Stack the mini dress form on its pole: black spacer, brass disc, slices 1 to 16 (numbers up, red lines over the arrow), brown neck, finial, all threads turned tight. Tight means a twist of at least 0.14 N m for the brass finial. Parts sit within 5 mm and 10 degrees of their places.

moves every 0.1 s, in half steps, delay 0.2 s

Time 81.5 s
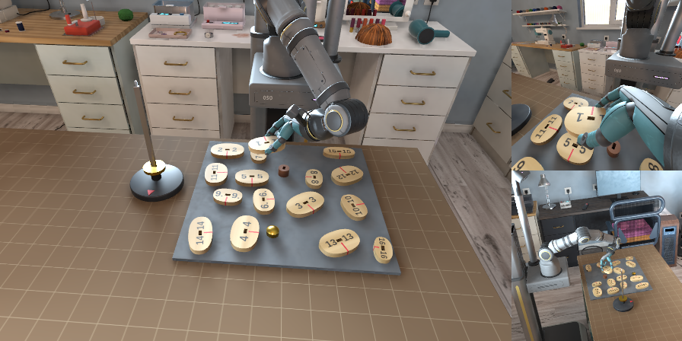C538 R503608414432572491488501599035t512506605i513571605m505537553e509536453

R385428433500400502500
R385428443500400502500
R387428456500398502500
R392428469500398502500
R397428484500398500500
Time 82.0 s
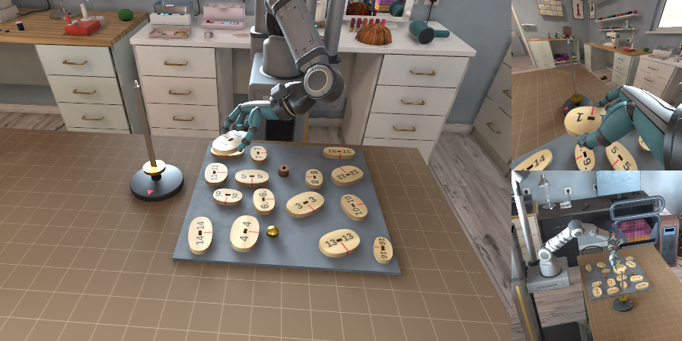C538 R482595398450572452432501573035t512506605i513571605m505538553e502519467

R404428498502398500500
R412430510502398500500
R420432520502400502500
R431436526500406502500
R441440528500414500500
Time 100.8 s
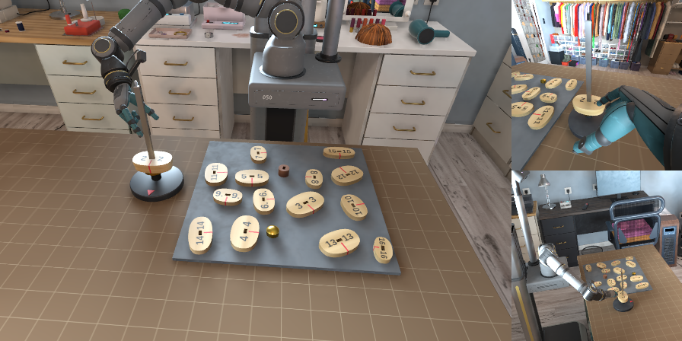C538 R434608436565575488483499402050t512496604i513582605m505536561e459537513

R636524445500478508500m500500501e512478484
R636524429500480508500
R635524422500480508500
R633526422500480508500
R631526421498480508500
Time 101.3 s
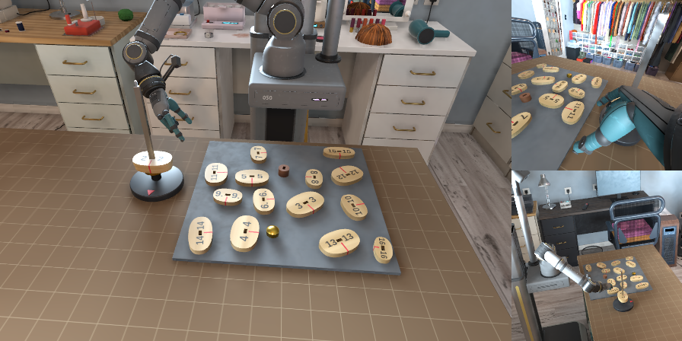C538 R456612432562579497496499400050t512496605i513582605m505537562e462532513

R631526421498482508500
R631526421498482508500
R633524420498482508500
R633524422500482508500
R631524421498482508500
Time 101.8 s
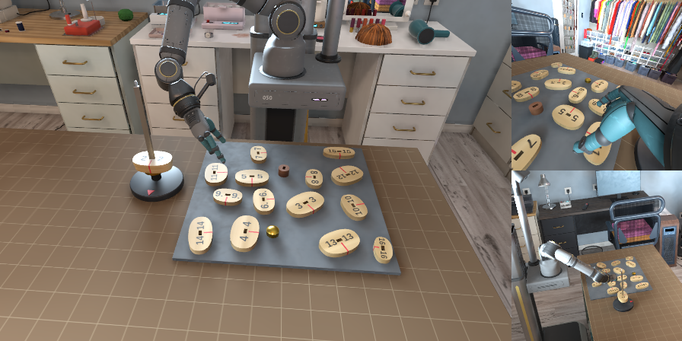C538 R483618416557582505510499401050t512496605i513582605m505537562e463533498

R631524421498482508500
R631526421498482508500
R633526422498482508500
R629524423498482508500
R612522434499484506500
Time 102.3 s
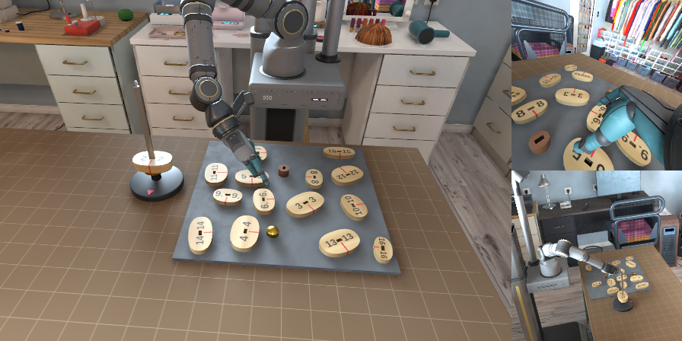C538 R508623401552585512523500403050t512496605i513582605m505537562e469537480

R591516446499488506500
R558510465
hold
hold
R502500498
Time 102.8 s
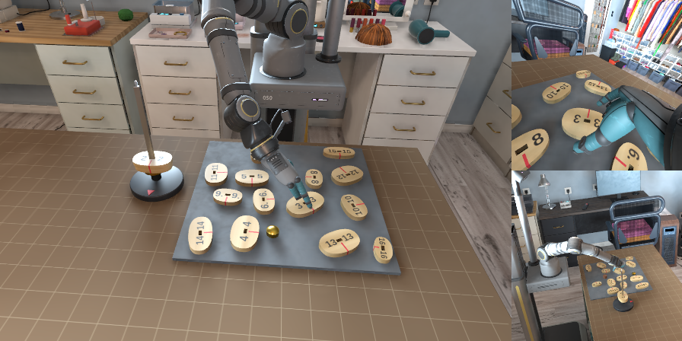C538 R526626391547587516531500405050t512496605i513582605m505537562e478540467

hold
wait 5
R498510502t500502500i500498500
R498522502t500508501i500493501m500500499
R498534502t500502500i500498500m499500500
R500536500t500508501i500493501m500500499
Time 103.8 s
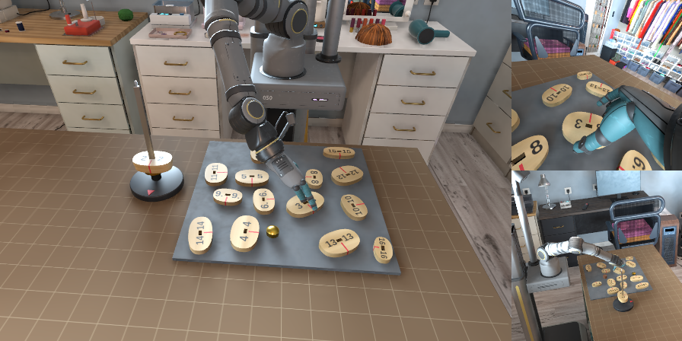C538 R527627390547587516531500405050t512497605i513581606m505537562e478540467

R500528500t500497499i500503499m500500501
hold
hold
hold
hold
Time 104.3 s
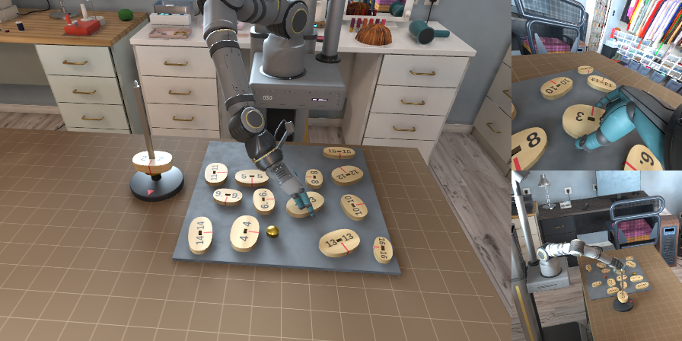C538 R527632390547587516531500405046t512499604i513580605m505537563e477544466

hold
R500500500t500507500i500493500
R500502500t500512500i500488500
Rt500506501i500495501m500500499
Rt501510500i501491500m500500497
Rt501517499i501485499
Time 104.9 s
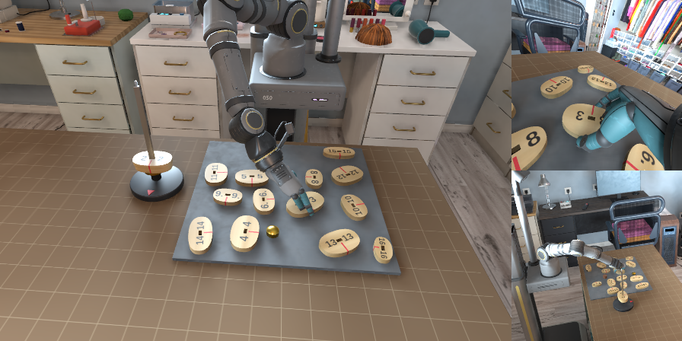C538 R527633390547587516531500405039t512504604i513574605m505537563e477545466

R500498500t501518499i501483499m500500497
R500482500t501518499i501483499m500500497
R494462501
R471438504500506500500m500500497
R441422506500512500500
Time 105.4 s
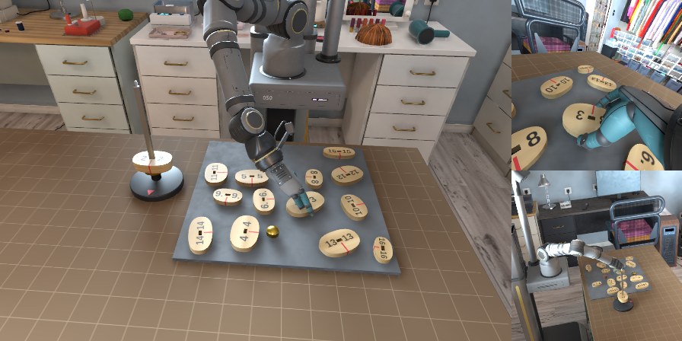C538 R527631390547587516531500405037t512506605i513573605m505537558e477543466

R414412512500516500500
R395406514500520500500m500500498
R386406517500522500500
R382406516500522498500
R380406516500522498500m500501498
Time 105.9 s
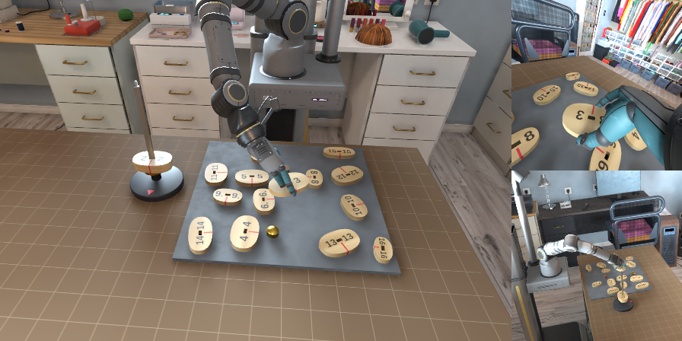C538 R512615392548587510521500402037t513506605i513573605m505537555e474531476

R380406516500522498500
R380404517502522500500
R380404517502522500500
R380404517502522500500
R380406516500524500500
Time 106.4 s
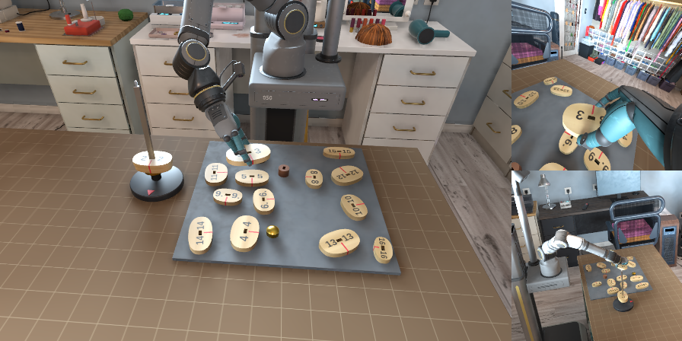C538 R490598395550587503507500400037t513506605i513573605m505538553e475522487

R380406516500524500500
R380406516500524500500
R380406516500522500500
R380406517500522500500
R380406516500522500500
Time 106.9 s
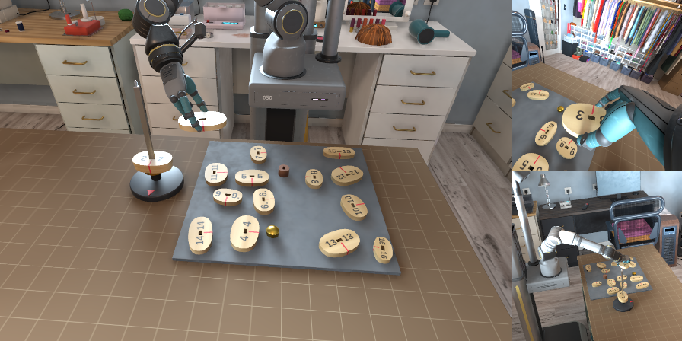C538 R467580398550587496491500400037t513506605i513573605m505538553e477518493

R380408517500524500500
R376426517500524500500
R372450518500524500500
R382478516500520500500
R401498512500516500500
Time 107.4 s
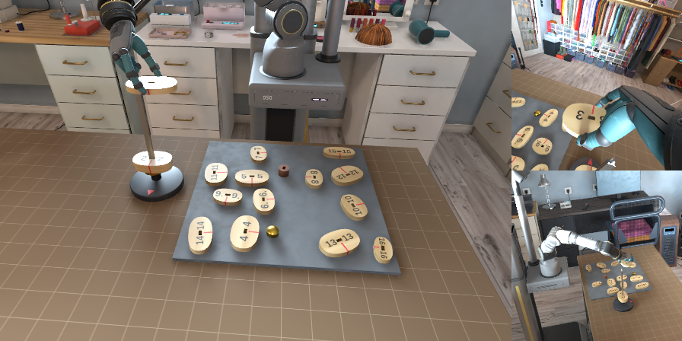C538 R446565400549587489478500402037t513506605i513573605m505538553e476519493

R437506509
R466506505
hold
R496500499500502500500
hold
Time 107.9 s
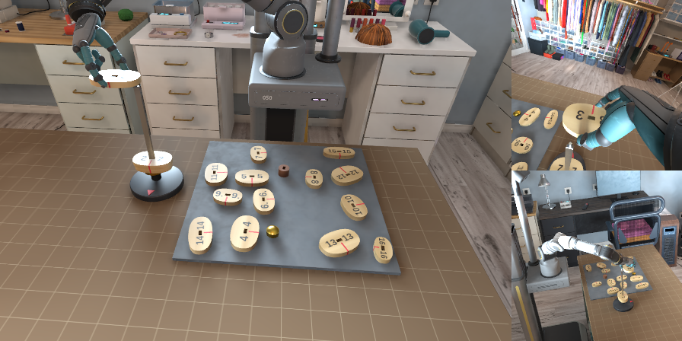C538 R431564402548586485470500405037t513506605i513573605m505538553e470526490

hold
R513502515
R526504532500498502500
R537506547
R540506551500496500500
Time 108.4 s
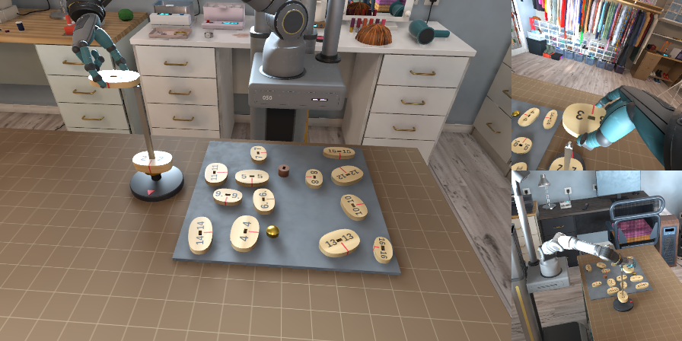C538 R432564404548586485469500405037t513506605i513573605m505538553e471524492

R531510539
R520512523
R509512508
R502512500
R500512500
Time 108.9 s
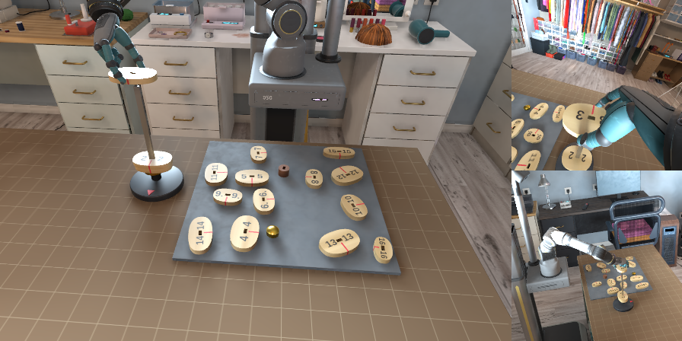C538 R437566411548587485471500404037t513506605i513573605m505538553e474518499

R500514500
hold
hold
hold
hold
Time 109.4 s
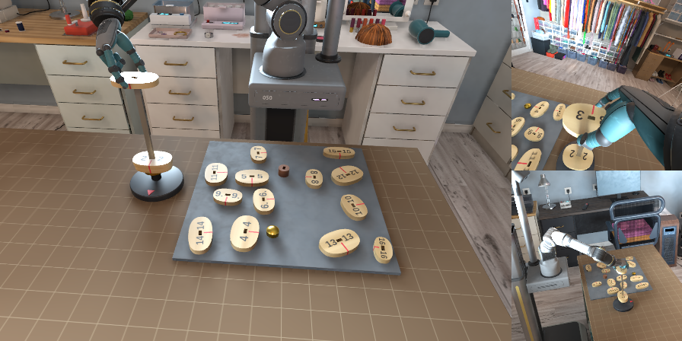C538 R437568411548586486471500404037t513506605i513573605m505538553e474518499

hold
hold
R500500498
R503500497
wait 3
R500504498
R500510498
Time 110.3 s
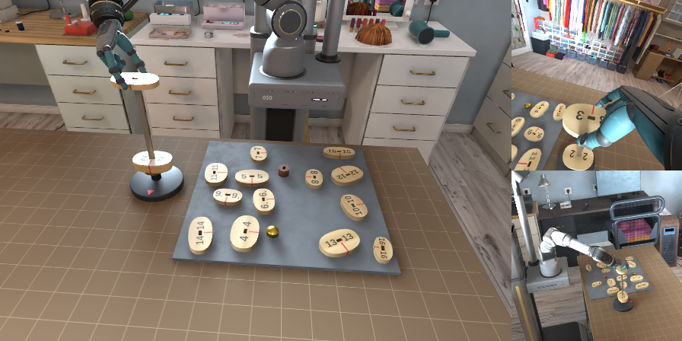C538 R437569411548586486471500404037t512505605i513573605m505538553e474518499

R500516500
R500518500
R500518500
R500520498
R500524498
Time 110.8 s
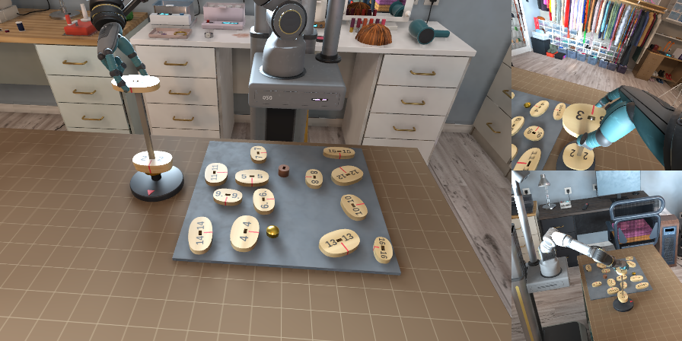C538 R437571411548586486471500404037t513505605i513573605m505538553e473519499

R500534498
R500550498
R500570498
R500600498e471534504
R500628498
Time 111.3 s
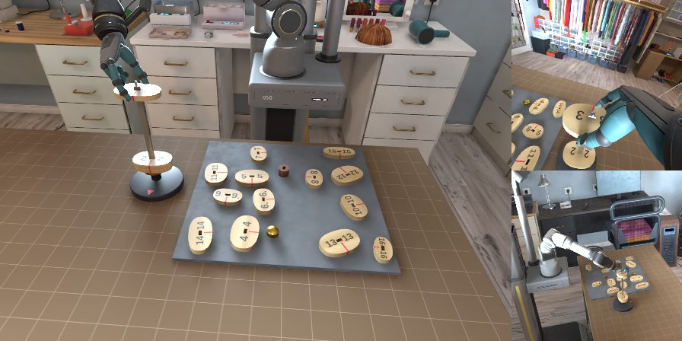C538 R437577411548586486471500404037t513505605i513573605m505538553e472521499

R500648498
R500654498
R502636498
R502610498
R502574500
